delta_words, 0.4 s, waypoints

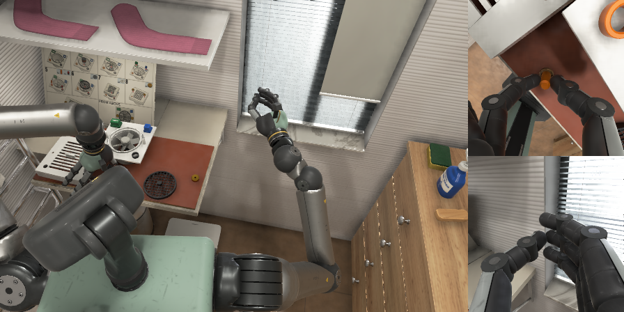R 96 714 817, -28 -10 95, 96 -8 28, 0, tips 0 -8 144, 23 2 146, 0 7 147, -23 2 146. L -394 902 649, -13 99 6, 79 7 61, 9, tips 0 13 146, 23 -103 129, 0 -13 148, -23 -99 132. Base. Camera 944, 2 77 63, 100 -2 0

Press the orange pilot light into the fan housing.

R right 0t500503499i500500500m500497499r500500500 L left 1 up 16 close 9t500488494i500509508m500521490r500507506 B500500500
